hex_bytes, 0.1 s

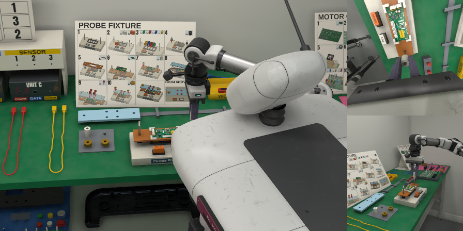R 96 1073 1463, 0 100 0, -12 0 99, 19. Camera 1205, 2 60 80, 100 -3 0

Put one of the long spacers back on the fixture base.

7FB7F480A800800800DF2
